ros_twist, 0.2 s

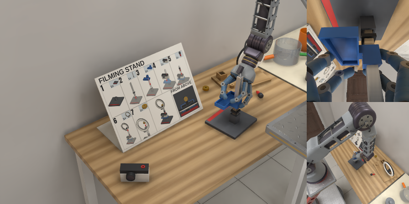R 578 46 119, -10 64 -76, -99 -15 0, 74, tips 18 -48 146, 18 42 147, -18 17 143, -18 -15 142. Camera -223 996 1030, 65 -47 -60, -60 -80 -2

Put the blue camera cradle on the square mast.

twist: {linear: {x: 0.000, y: 0.000, z: -0.057}, angular: {x: 0.00, y: 0.00, z: 0.00}}
gripper: {position: 0.060}
thumb: {thumb_x: 0.000, thumb_y: 0.000, thumb_z: 0.000}
index: {index_x: 0.000, index_y: 0.000, index_z: 0.000}
middle: {middle_x: 0.000, middle_y: 0.000, middle_z: 0.000}
ring: {ring_x: 0.000, ring_y: 0.000, ring_z: 0.000}
